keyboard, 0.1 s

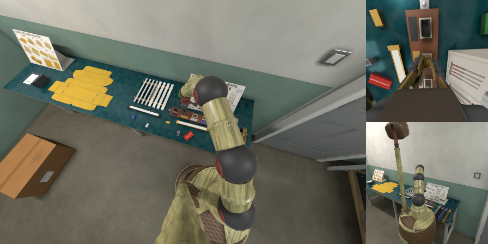R 21 935 503, 0 100 0, 30 0 96, 20. Base. Head 31 66. Camera 1722, 0 92 40, 100 0 0

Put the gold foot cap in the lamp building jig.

> z12
